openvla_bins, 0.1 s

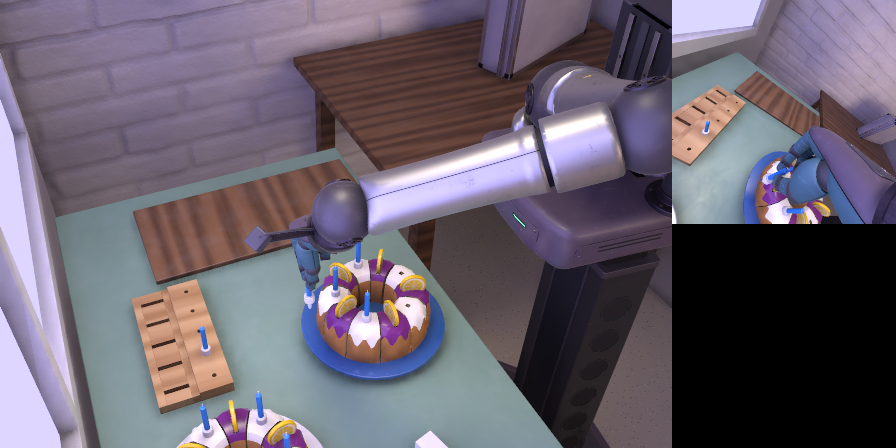R -42 78 1050, 0 76 64, -32 -61 72, 0, tips 15 35 124, 16 55 126, 6 43 71, -10 40 63, -22 40 58. Base. Camera 945, 0 -76 -65

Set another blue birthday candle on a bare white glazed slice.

145 119 127 128 134 131 0 128 128 128 128 128 128 128 128 128 128 128 128 128 128 128 128 128 128
